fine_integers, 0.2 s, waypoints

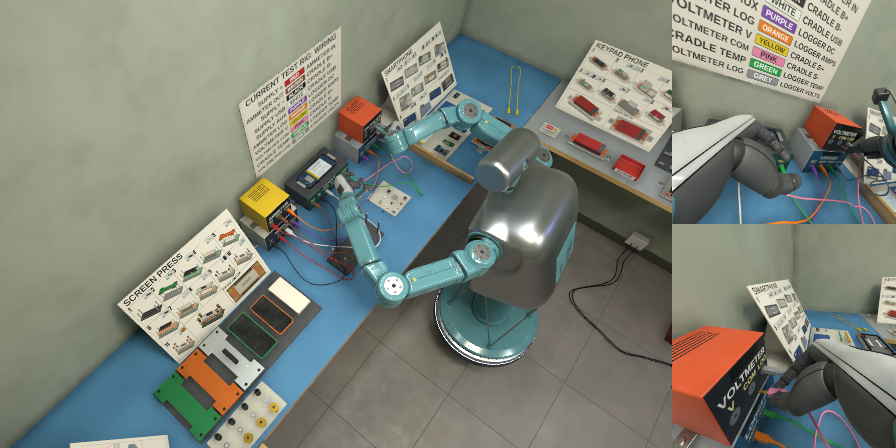R 691 -80 146, 65 -10 -75, -15 -99 0, 0, tips 14 35 125, 16 56 126, 7 45 62. L 647 169 165, -4 -88 -47, -100 5 -1, 11, tips 15 -28 125, 15 -66 125, 6 -43 74. Base. Camera 122 1046 1474, 31 -44 -85, -82 -57 -1
69093,-8030,14607,28881,-2157,10833,3,1401,3549,12468,1596,5584,12605,682,4520,6222,64746,16923,16541,15098,-15938,9151,1141,1474,-2797,12466,1542,-6568,12539,613,-4308,7408,0,0,0

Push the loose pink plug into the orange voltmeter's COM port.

69255,-8041,14545,28471,-2401,11680,0,1655,4990,11984,1838,4140,12085,681,4521,6209,64758,16929,16516,15099,-15932,9146,1115,1422,-2819,12387,1547,-6492,12530,602,-4319,7431,-4,-9,-1
